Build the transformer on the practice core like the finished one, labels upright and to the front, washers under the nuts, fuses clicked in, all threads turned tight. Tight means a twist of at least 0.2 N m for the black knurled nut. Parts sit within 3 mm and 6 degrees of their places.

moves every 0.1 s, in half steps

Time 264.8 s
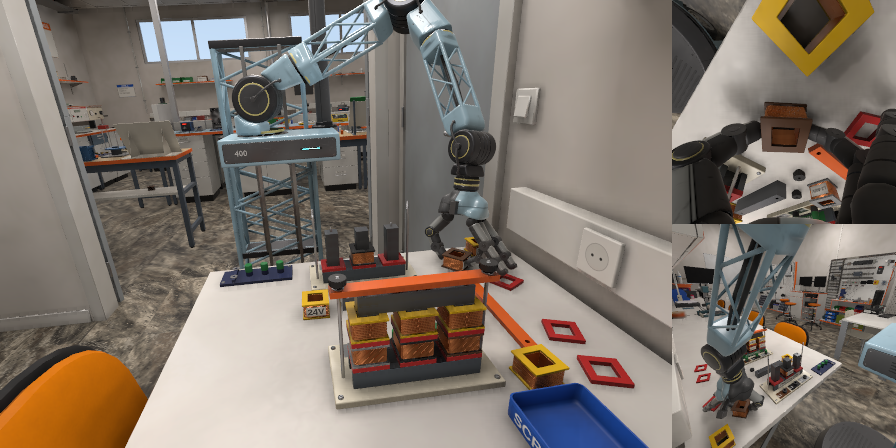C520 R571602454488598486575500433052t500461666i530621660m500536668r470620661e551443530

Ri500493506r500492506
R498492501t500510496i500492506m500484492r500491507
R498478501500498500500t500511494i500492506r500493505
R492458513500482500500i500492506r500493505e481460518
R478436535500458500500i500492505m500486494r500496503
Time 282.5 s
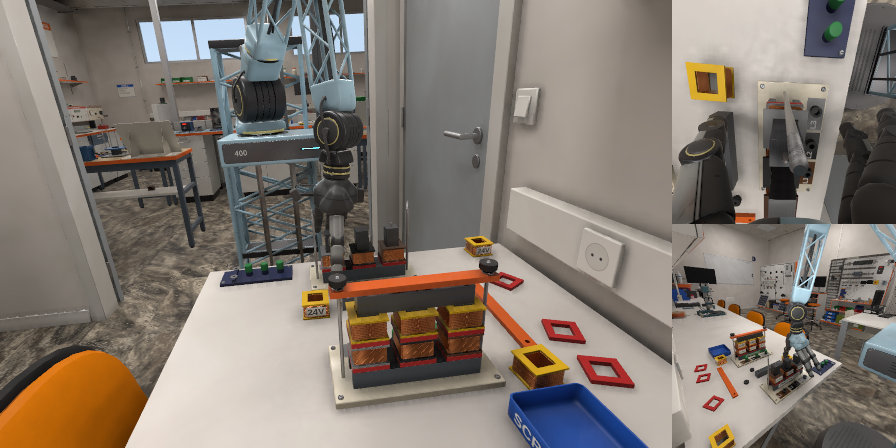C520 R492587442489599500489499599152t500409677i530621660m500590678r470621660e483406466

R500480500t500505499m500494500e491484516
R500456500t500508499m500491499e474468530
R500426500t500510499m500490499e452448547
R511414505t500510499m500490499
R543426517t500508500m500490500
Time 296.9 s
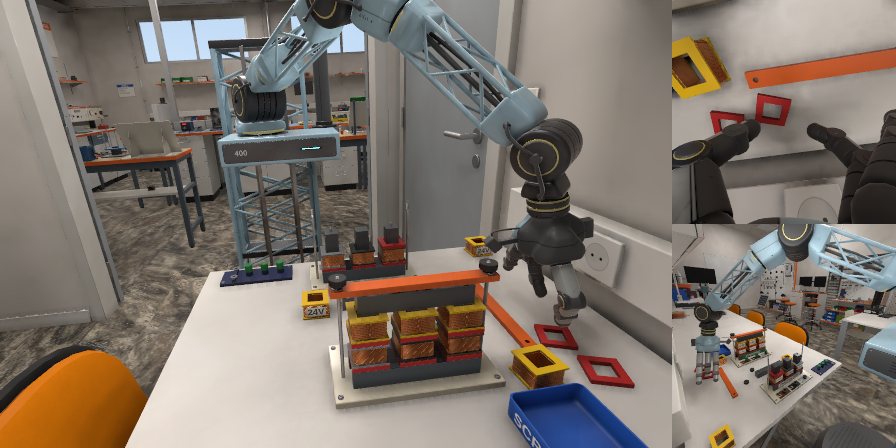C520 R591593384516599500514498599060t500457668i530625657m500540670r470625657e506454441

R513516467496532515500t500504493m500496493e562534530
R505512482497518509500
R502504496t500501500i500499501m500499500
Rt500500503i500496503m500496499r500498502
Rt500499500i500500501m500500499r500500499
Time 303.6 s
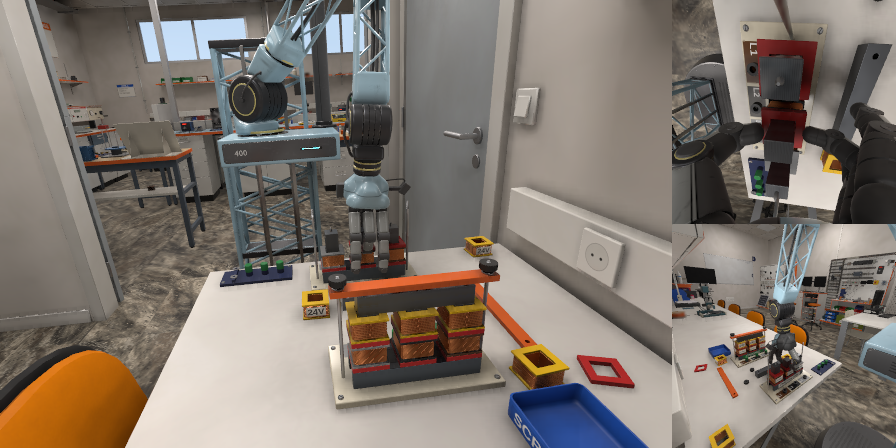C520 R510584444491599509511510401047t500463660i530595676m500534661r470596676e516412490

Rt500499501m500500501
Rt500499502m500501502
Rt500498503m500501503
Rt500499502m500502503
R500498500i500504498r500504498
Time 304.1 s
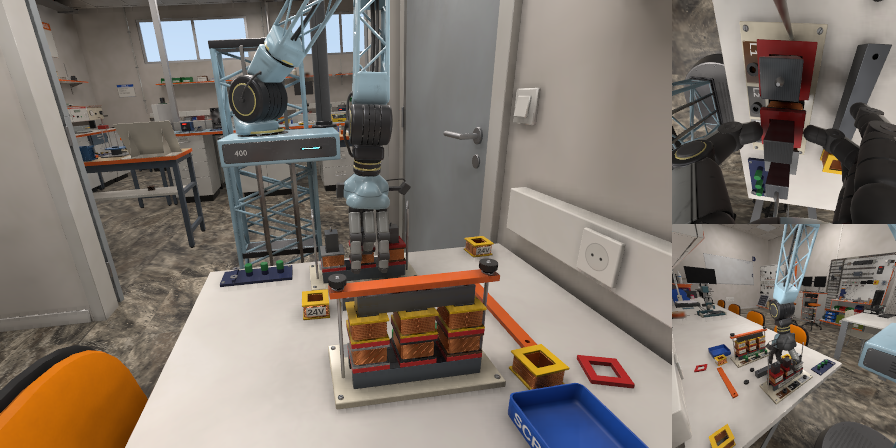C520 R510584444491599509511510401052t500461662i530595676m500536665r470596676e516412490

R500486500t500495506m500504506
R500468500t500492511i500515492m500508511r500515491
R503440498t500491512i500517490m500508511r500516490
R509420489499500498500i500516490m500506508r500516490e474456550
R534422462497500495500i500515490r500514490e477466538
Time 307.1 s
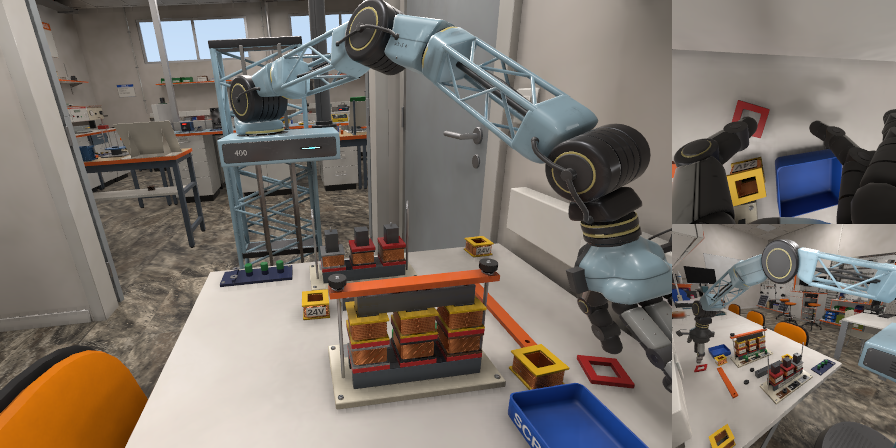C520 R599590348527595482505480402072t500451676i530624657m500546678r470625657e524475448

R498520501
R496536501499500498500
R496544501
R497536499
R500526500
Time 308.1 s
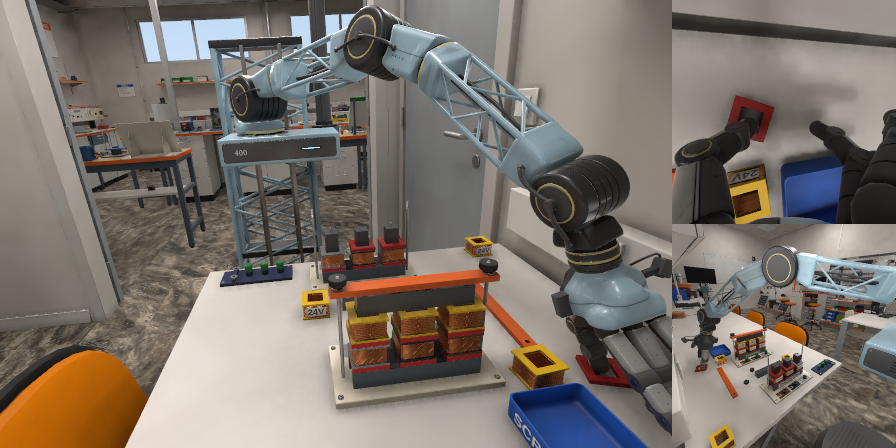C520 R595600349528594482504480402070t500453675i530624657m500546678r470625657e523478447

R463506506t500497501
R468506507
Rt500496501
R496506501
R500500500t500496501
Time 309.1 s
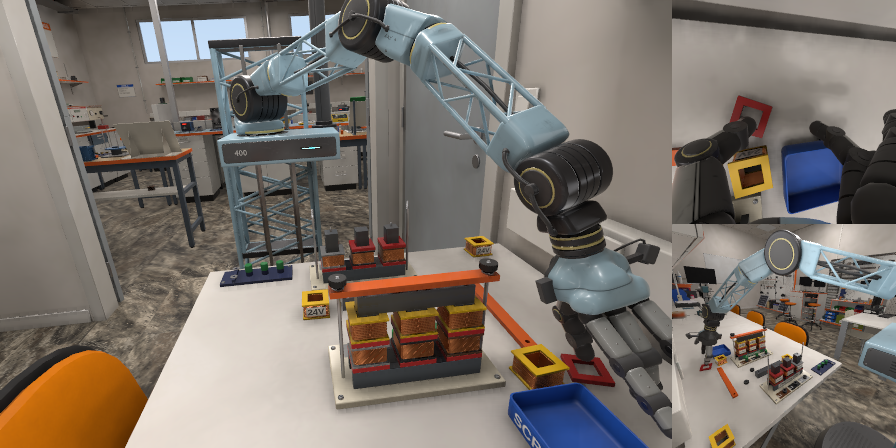C520 R591595349528594481504480402073t500450676i530624657m500546678r470625657e521469447

hold
hold
R496494501501490502500t500502498m500499497
R494488502502476503500t500505493m500495492
R488480501502456506500t500505493
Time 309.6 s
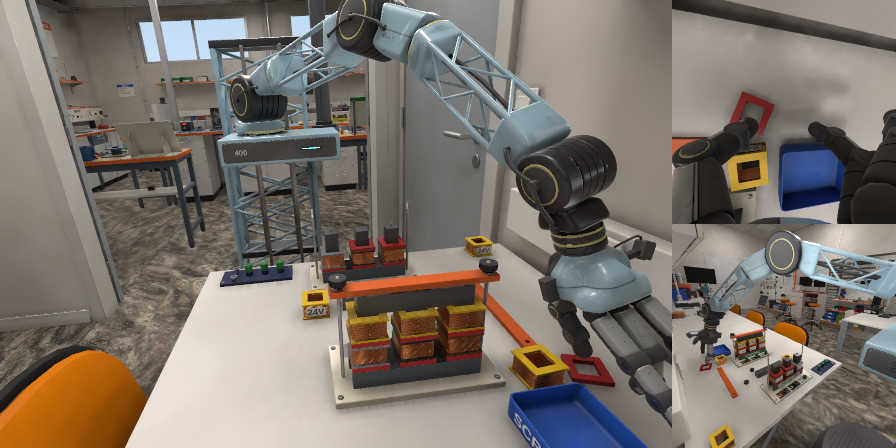C520 R590593350528595486517480403064t500455672i530624657m500542673r470625657e520469446

R482476502500438510500t500504493m500496493
R481474504499422513500t500504492m500496492e473516475
R480474506499414516500t500504493e480526478
R481474508496410515500e488524482
R480472506493408515500t500501501i500500501m500499500
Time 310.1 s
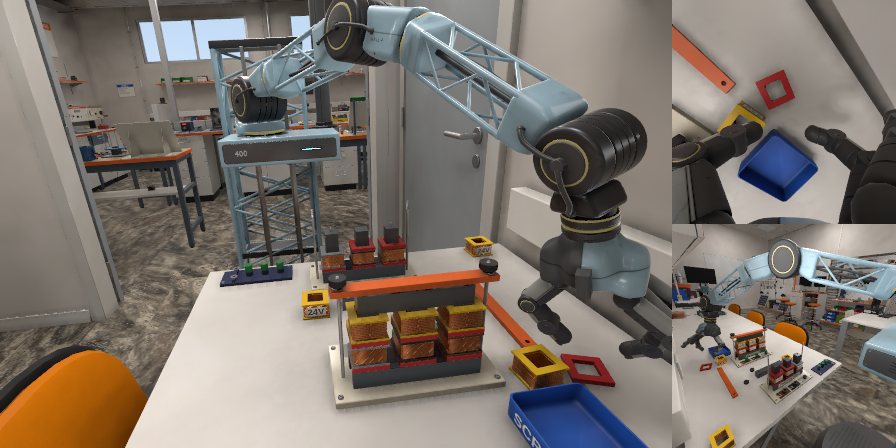C520 R585586351520598501580485442053t500461662i530624657m500537664r470625657e514472440

R482474510492408513500t500500503i500497503m500495499r500498502
R484478511489410512500t500499500i500500501m500500499r500500499
R484478511487410509500t500499501m500498499r500499500
R485476513486410507500t500500498m500503500r500501499
R488476518485410506500t500500498r500505496
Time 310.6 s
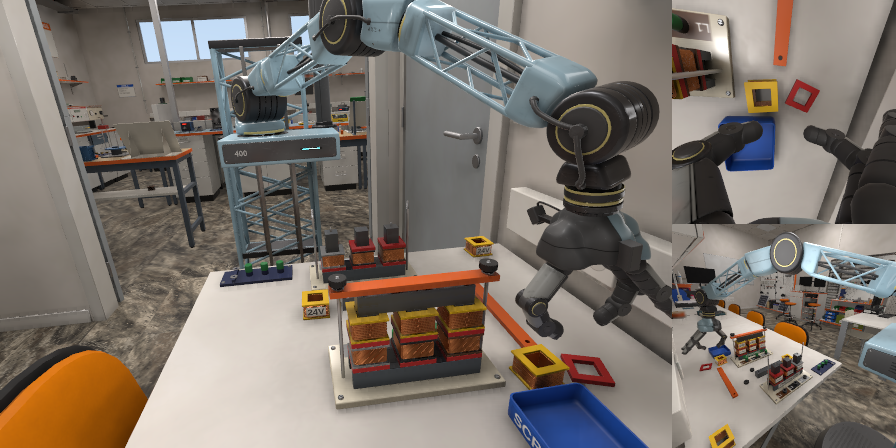C520 R580580354509600502597491523052t500461663i530624657m500536663r470621661e512468440

R493480522485410503500r500505496
R505488521483410500500
R515502519483412497500
R526516516485412493500
R530524511487414492500e484506487
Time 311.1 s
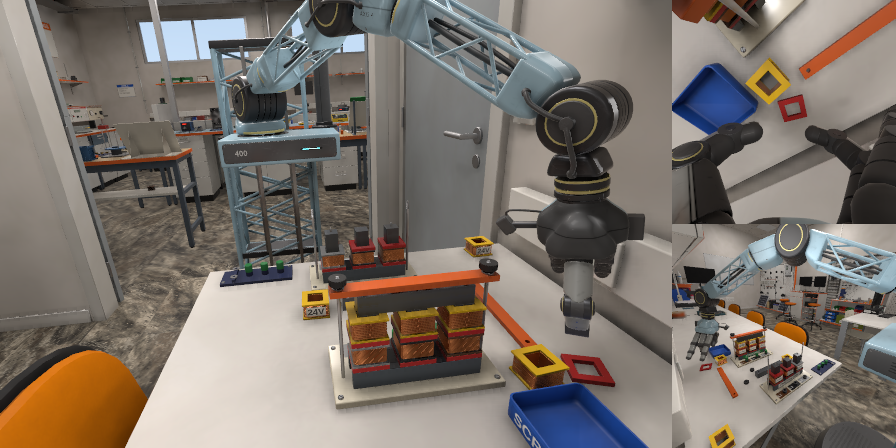C520 R584580359513599496548498588053t500461661i530624657m500537664r470624658e508459440

R536546509490436492500
R546564510494462495500
R538566506498482497500
R520550501
R506526501
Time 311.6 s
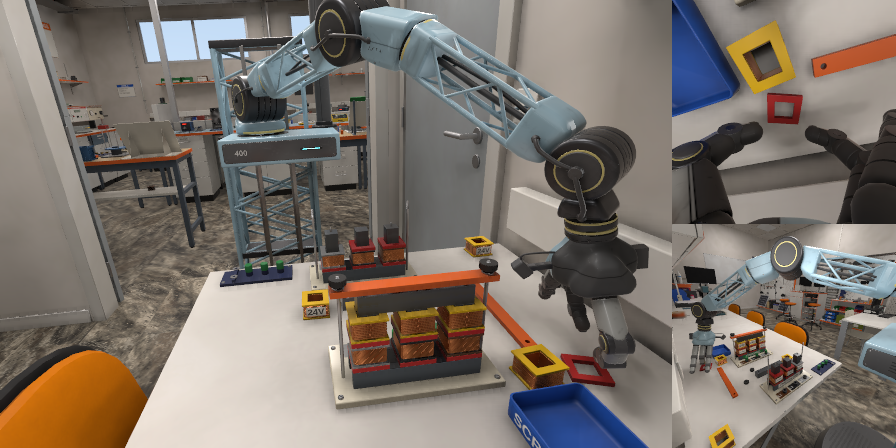C520 R592595361517599496523500597053t500461661i530624657m500537664r470623658e510471438

hold
R500500500
hold
R499502498
R499518498
R498534501501502502500
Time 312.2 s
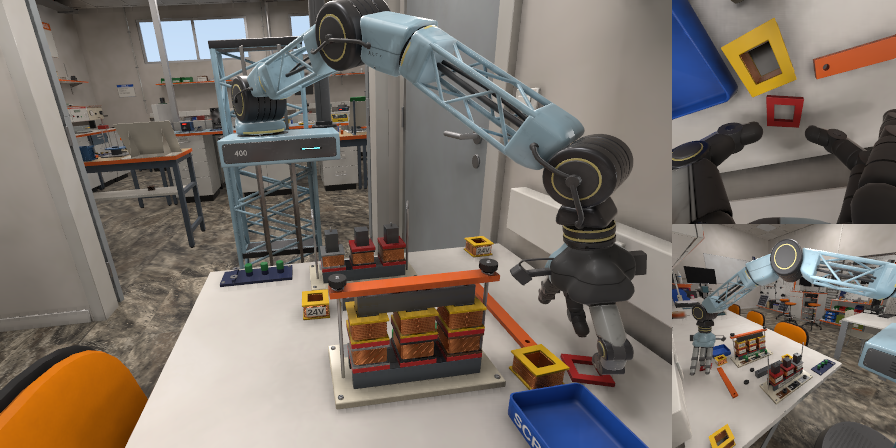C520 R592597360517598496524500597053t500461661i530624657m500537664r470623658e510473437

R498544501
R500538500
R500530500
R502518499
R500510500
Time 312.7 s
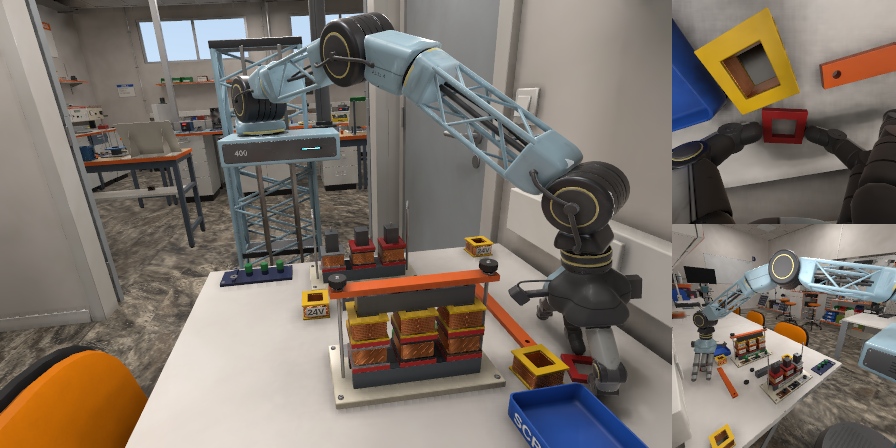C520 R592605360516599496524500597053t500461661i530624657m500537664r470623658e512480437

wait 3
Rt500501498m500498498
Rt500505497m500495497
Rm500495497
R500500500m500495498
Rt500499502i500499501m500499500r500501499
Rt500500502i500495504m500496500r500498502
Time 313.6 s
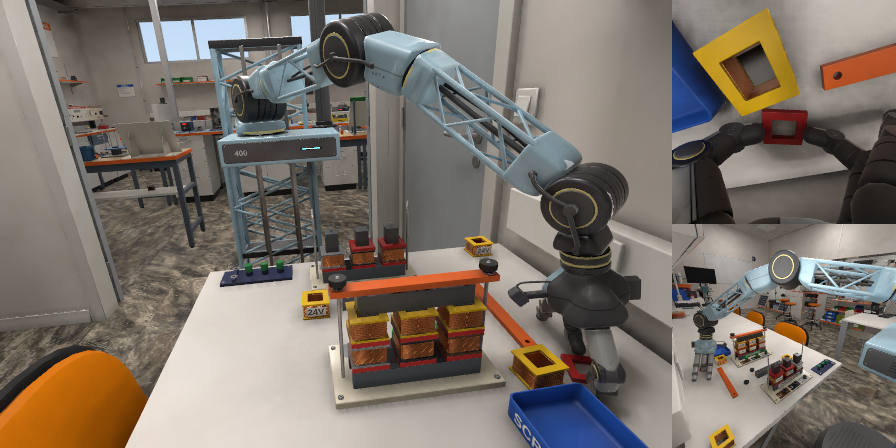C520 R592606360516599496524500597046t500464659i530624657m500533661r470623659e512481436

R500498500i500493506m500497500r500496504
R500486500t500503497i500493506m500495498r500495504
R496468505t500504497i500492506r500495504
R485446527t500505496i500493505m500495497r500495503
R470434552i500494504m500493497r500493505
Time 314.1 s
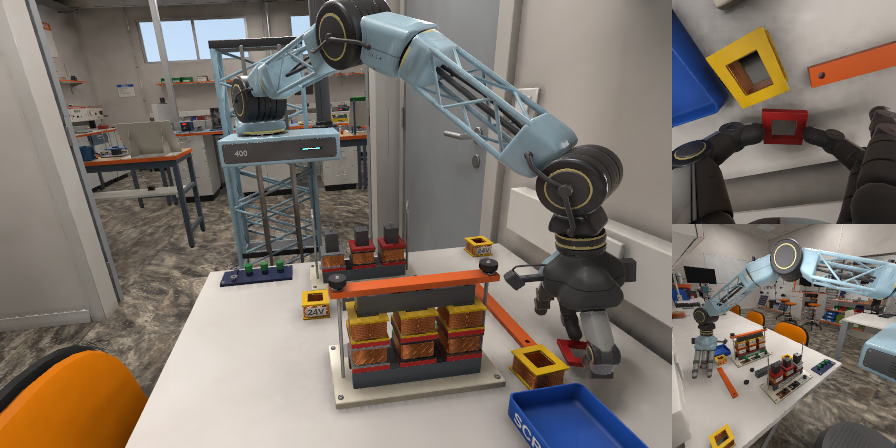C520 R590598364516599496524500597046t500464658i530613666m500534661r470615665e510473437

R457436571t500505498i500492505m500492497r500492506
R448446580t500505498i500492505m500491497r500492505e453384516
R440450585i500492505r500492505e434392509
R430448592i500492505r500494504
R424448594503514501500i500492504r500493504
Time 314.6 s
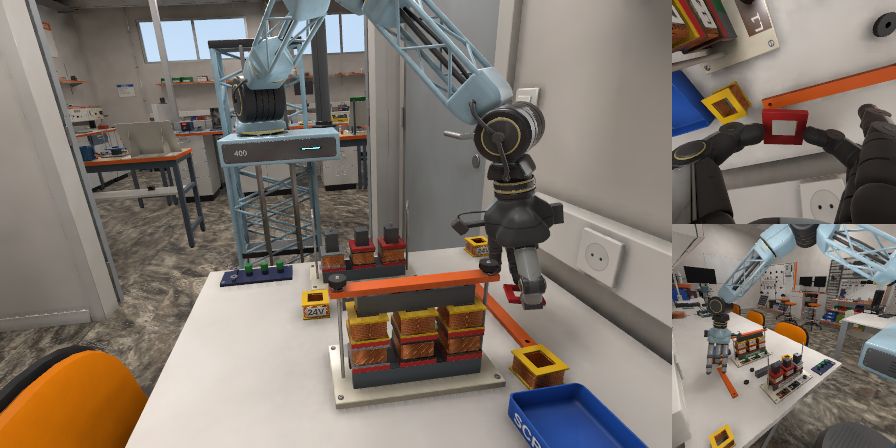C520 R575584386517598495525501597046t500464658i530602673m500534661r470605672e497441442

R423454592503538501500
R421462583503558501500r500497502
R421466579503574501500i500496501r500497501
R423468575504584502500
R427472567502586503500i500498501r500499500
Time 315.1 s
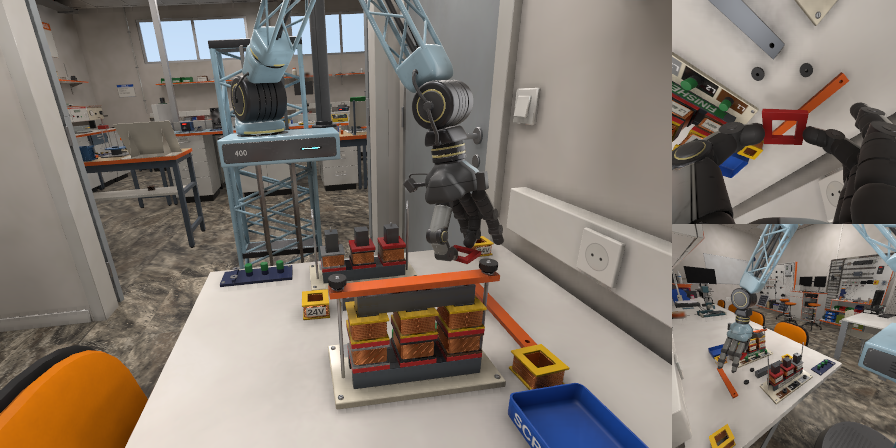C520 R554574408512598487577499564046t500464658i530595676m500534661r470598675e496415464

R432478559502584503500r500497501
R433480554501584502500e544462599
R431482552501586502500
R429482552501588504500
R423486551502592503500
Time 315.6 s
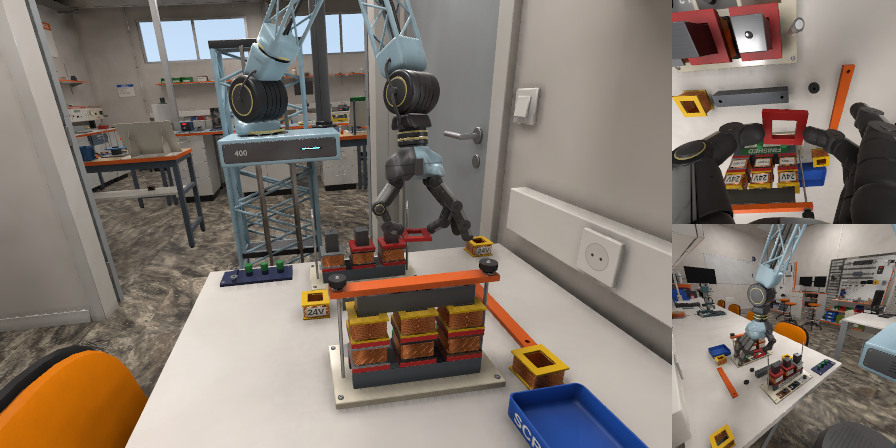C520 R535569422499598483600499490046t500464658i530595676m500534661r470596676e505405488

R420488550501594502500
R418490550501596502500
R414492547502596503500
R408494546502594503500
R400498542501590504500e518502534
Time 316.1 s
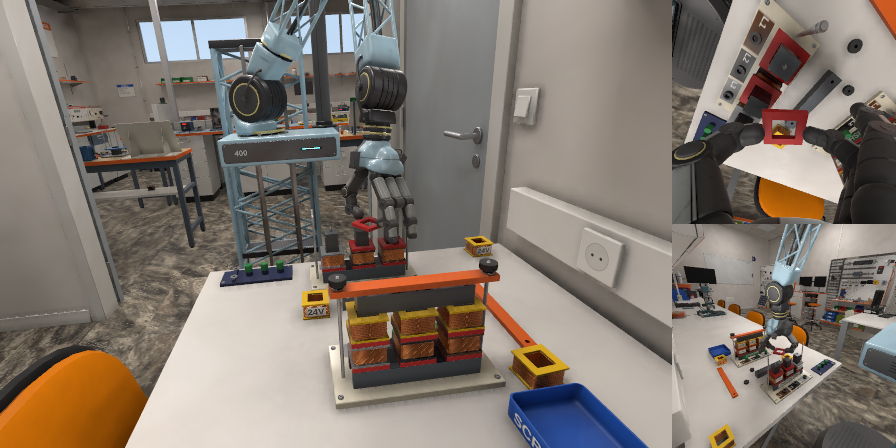C520 R511567435487599490556499417046t500464658i530595676m500534661r470596676e509401503

R395504541502586503500e514504517
R411510532501572502500
R433514519501550502500
R461512510501526502500
hold
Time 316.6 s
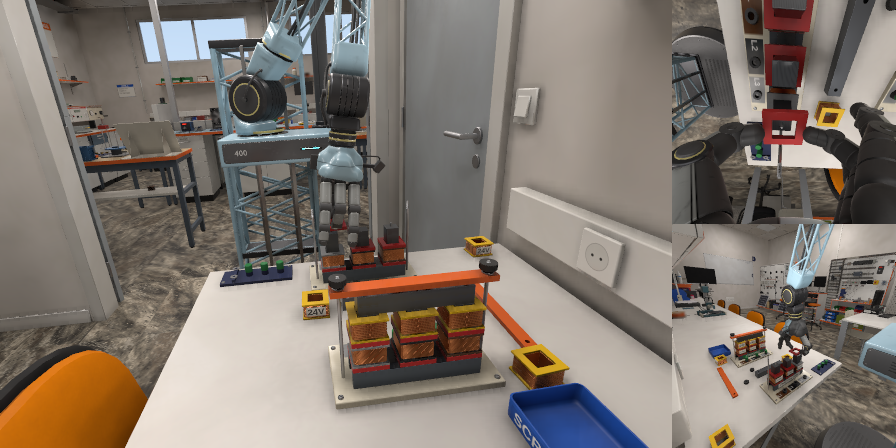C520 R494569442484599498512500401046t500464658i530595676m500534661r470596676e510402503

hold
hold
R499500498
R496502501498500501500
R492504503496500501500
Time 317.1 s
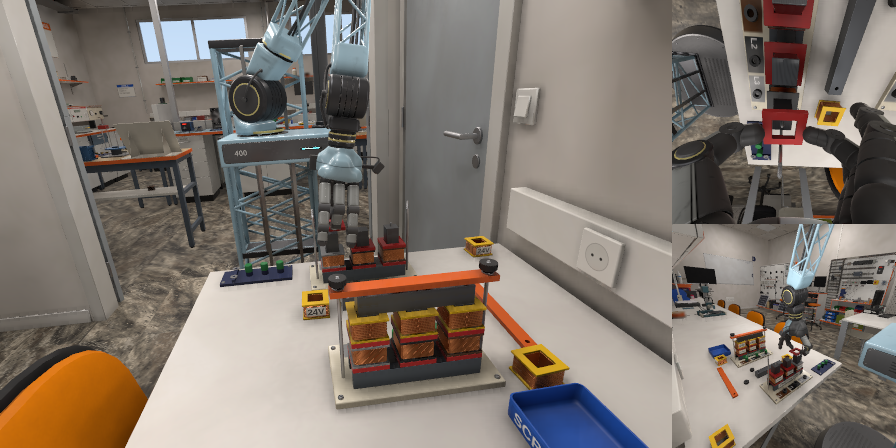C520 R493569442483598497512499401046t500464658i530595676m500534661r470596676e511402503

R493506505496500501500
R495508503
R497510499498500501500
R500512500
R500516500
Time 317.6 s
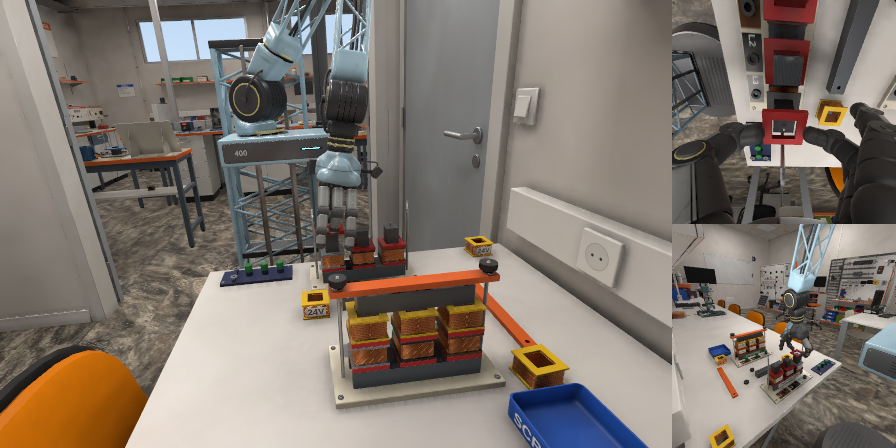C520 R492572442482598495512497401046t500464658i530595676m500534661r470596676e512403502

R500520500
R499524498
R500528500
R498536501
R500540500
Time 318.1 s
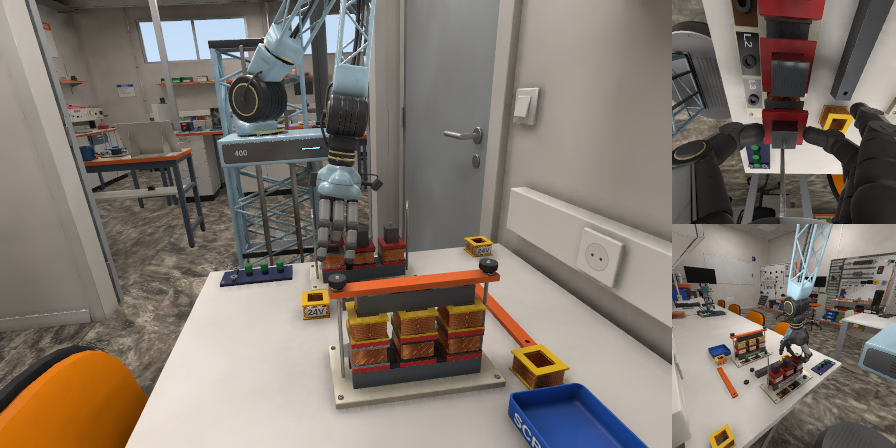C520 R492580442482598495512497401046t500464658i530595676m500534661r470596676e514407496

R500532500
R500518500
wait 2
R500500500
hold
Rt500504499m500493497r500499500
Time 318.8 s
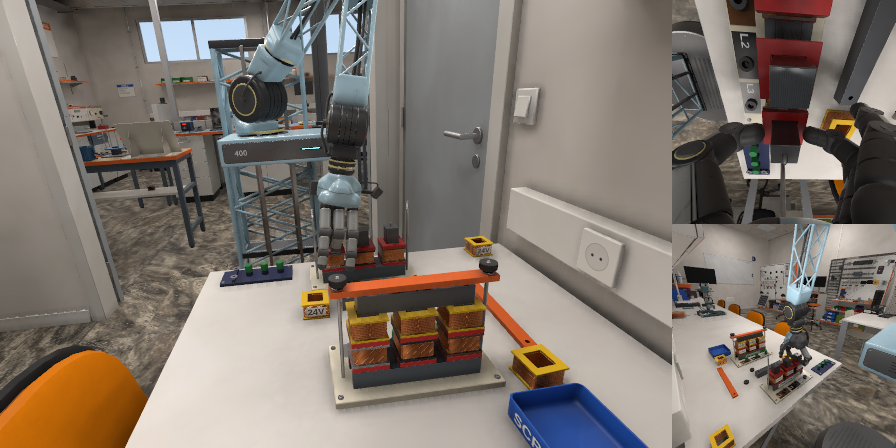C520 R492584442482598495512497401046t500464658i530595676m500534661r470596676e515410492

Rt500501499m500497499
R500502500t500500501m500500501r500501500
Rt500499502m500501502r500501500
Rm500502503
Rt500498503m500502503
Rt500498503m500502503
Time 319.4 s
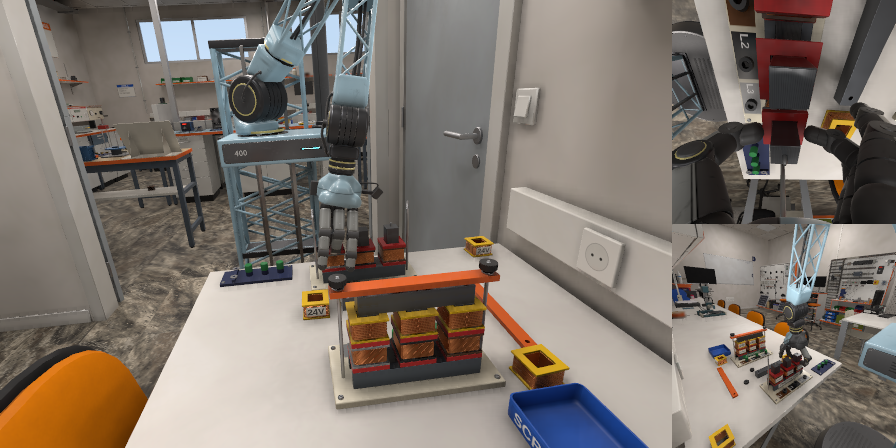C520 R492584442482598495512497401050t500462661i530595676m500536664r470596676e515410492

R500498500t500499501
R500486500t500494506m500504507
R500472500t500494508i500514492m500507511r500514492
R497446499t500495508i500517491m500506508r500517490
R503428493501500497500i500517490m500503503r500516490
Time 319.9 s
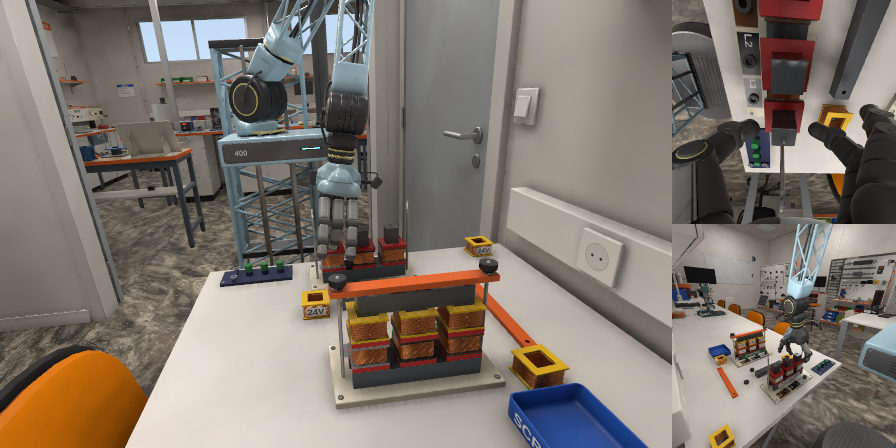C520 R492576442483598495512497401065t500455670i530608669m500544674r470609669e513406497

R524432464500500493500i500515490r500515490e475468534
R543452429502502489500i500514490r500512491e482490495
R537488402504502485500r500510492e494518449
R507520393506504481500t500499500i500506495e503540416
R473550404505504479500t500499500r500503497e503556396
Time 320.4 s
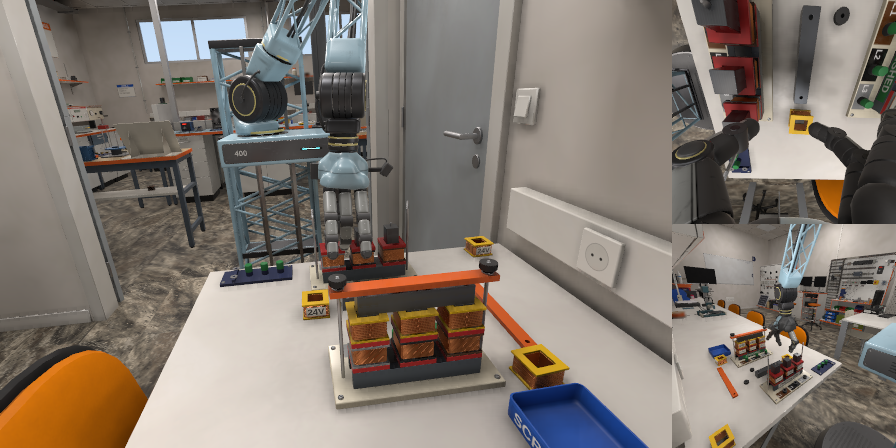C520 R498571421495600499510499400066t500455671i530623658m500544674r470623658e510406492

R448570421504502478500e500566388
R435578445502502479500i500501499e499568396
R434574461500502483500e498568409
R448558478499502488500e490550429
R466540489500502493500e482528449
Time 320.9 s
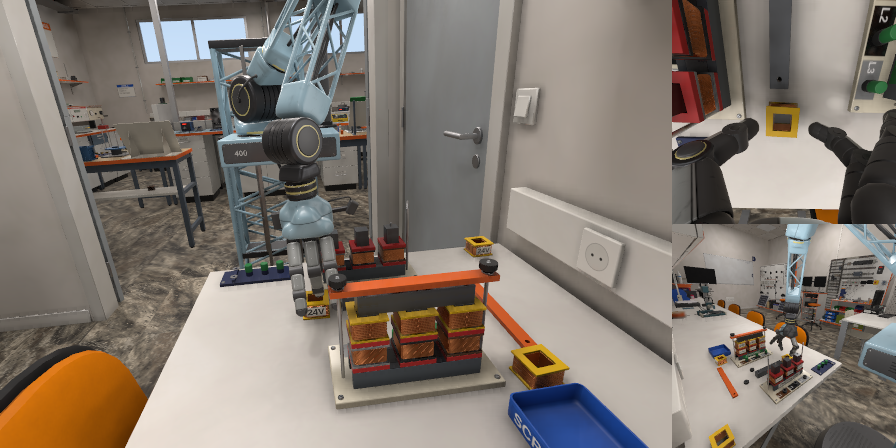C520 R485588410509600501509501400066t500454671i530624657m500544674r470624657e510423467

R483520497e485510474
R494508502499500498500e494502492
hold
hold
R498520501
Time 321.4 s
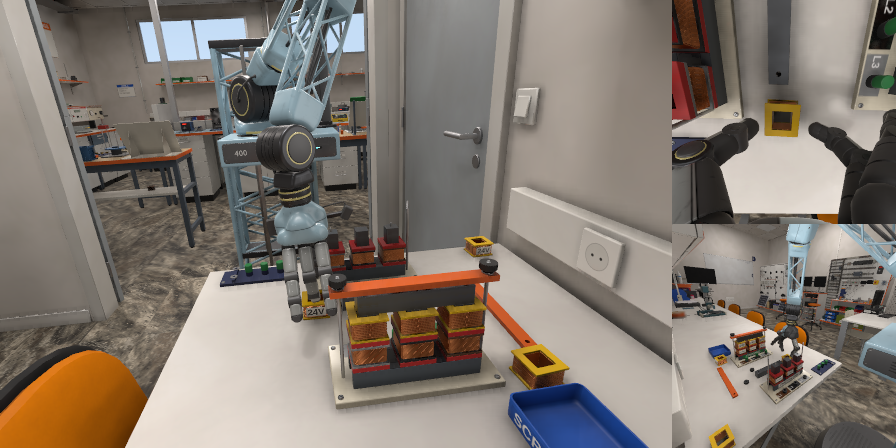C520 R483590409511599501508500400066t500454671i530625657m500544674r470624657e508425464

R498540501
R498550501
R500544500
R500532500
R500522500e506516491
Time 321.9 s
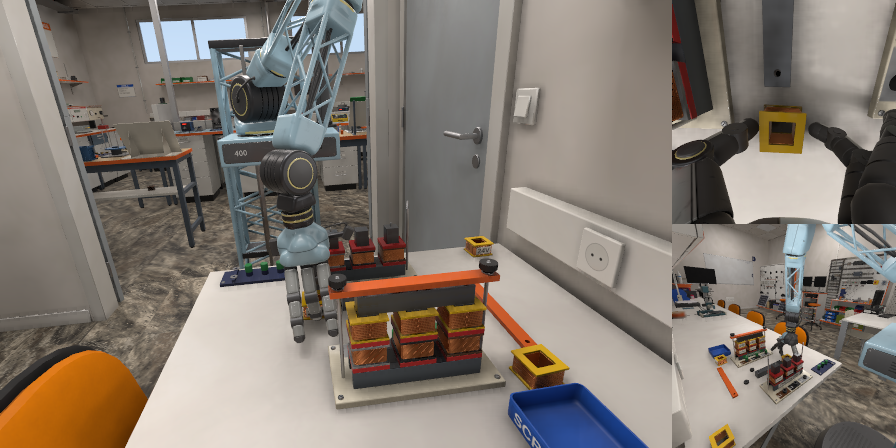C520 R483601409510599501508500400066t500454671i530625657m500544674r470624657e508432457

R498512501e505510497
hold
hold
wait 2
Rt500502497m500498497
R500500500t500506492m500495492
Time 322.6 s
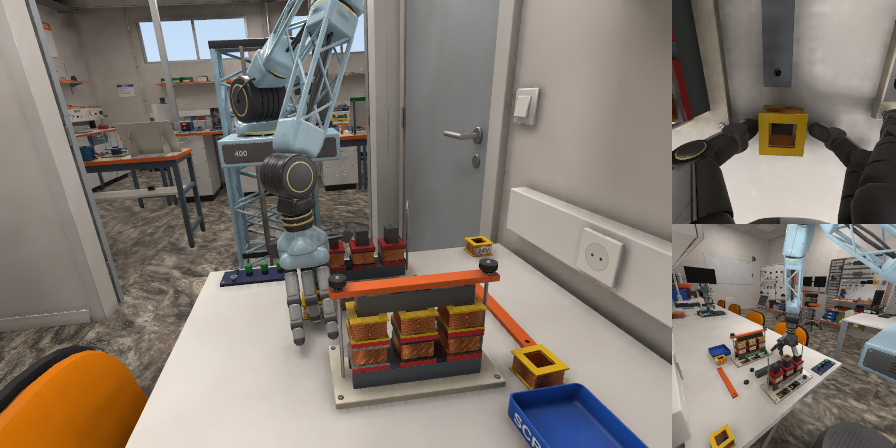C520 R483602410510599501508500400065t500455671i530625657m500543673r470624657e509433457

Rt500509487m500492487
Rt500510489m500490490
Rt500507498m500500503r500500501
Rt500502506i500495504m500494504r500497503
Rt500504507i500493506m500486502r500493506
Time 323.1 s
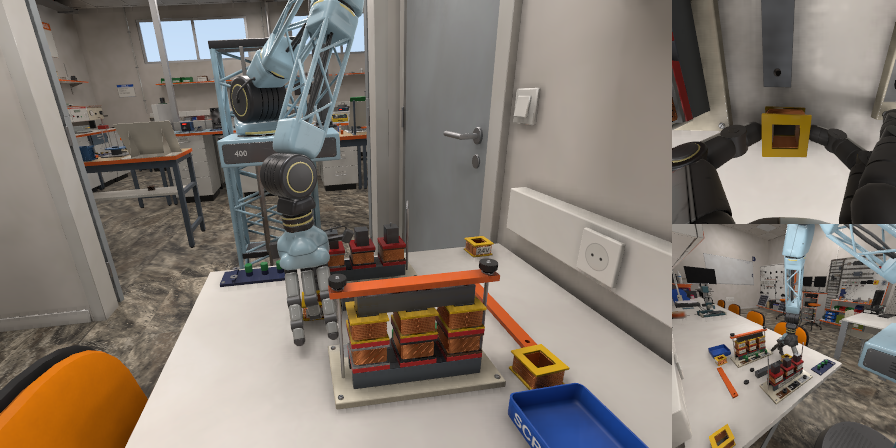C520 R483602410511599501508500400053t500463663i530624658m500539667r470624657e509433457

Rt500505504i500493506m500481496r500493506
R500498500t500508500i500492506m500483493r500492506
R501486502t500510494i500492506m500484491r500492506
R501468502498494501500i500492506r500492506
R506440505498468501500t500512493i500492505m500486493r500492505
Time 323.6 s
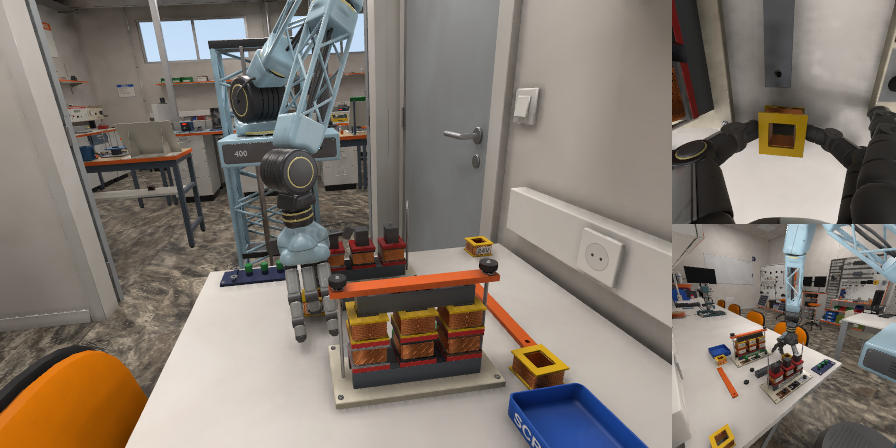C520 R483599410510599501510500400050t500460666i530612667m500534665r470613666e508430459

R512416511500440500500i500492505r500492505e492440549
R520408515500418500500t500511496i500492505m500486495r500492505e491434557
R526410521500408500500i500492505r500492505e486436561
R531416524500406500500t500510497i500493504r500492504e484440562
R533422526501406502500e485446559
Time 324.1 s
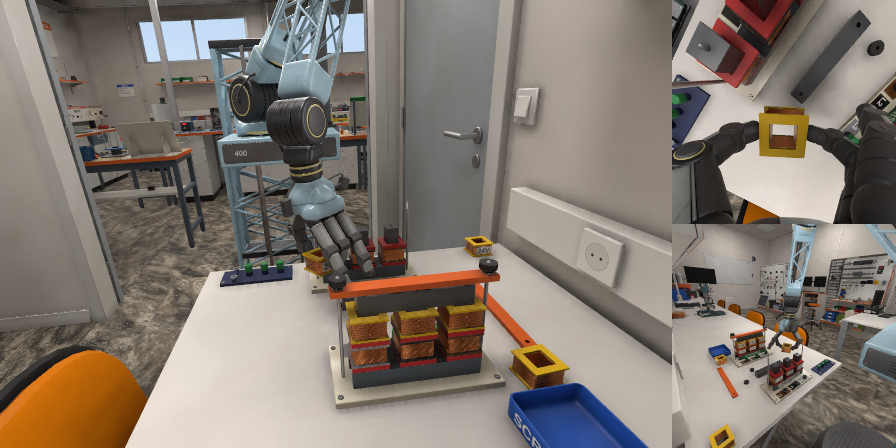C520 R489577414508599507573499431050t500461664i530600674m500535665r470601674e505414473

R537430528501404502500e485450556
R540434530501404502500r500496502e483454556
R542440532501406502500e481456554
R544444535500406500500e480460552
R549452539500406500500e481464550
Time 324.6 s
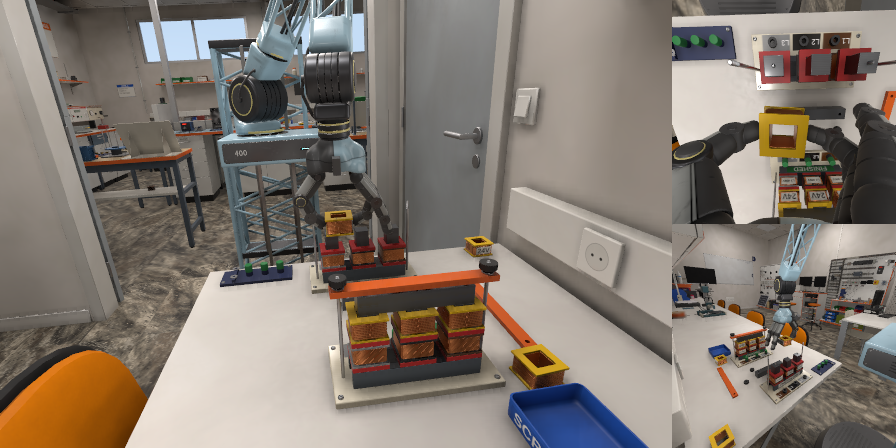C520 R499560423499600510599500512051t500461664i530598675m500535665r470595676e499401488

R552458544501406502500e480468548
R556468549501406502500e485474545
R558478550500406500500e490480538
R564496553500406500500e499486530
R565514555500408500500e506496520
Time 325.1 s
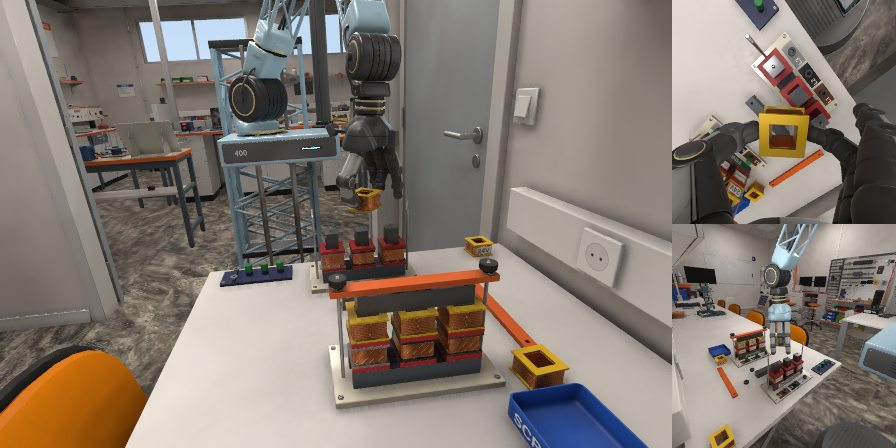C520 R514554435491599505554500584050t500461664i530598675m500535665r470594677e496394499

R562534554500412500500e516508509
R556546549500420500500e523516499
R539548536502438499500e525518490
R525540522502458499500
R510522510501478497500
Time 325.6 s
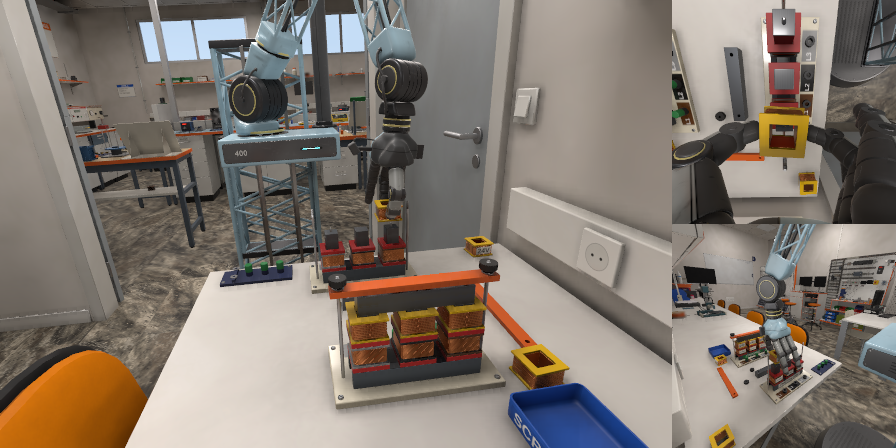C520 R526565446489599499491500600050t500461664i530598675m500535665r470594677e502398499

hold
hold
R499498498500502500500
hold
hold
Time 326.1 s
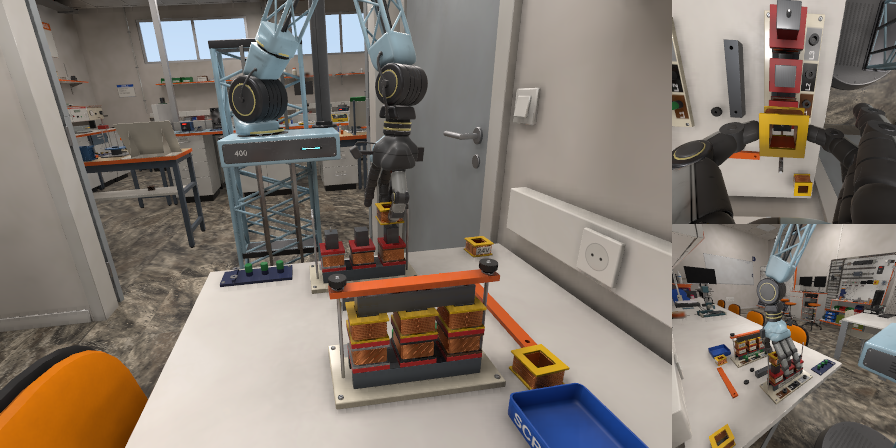C520 R527566446490599499488500599050t500461664i530598675m500535665r470594677e502398498

R500502500498500501500
R504506499497500502500
R507508500
R504508499498500501500
R500508500
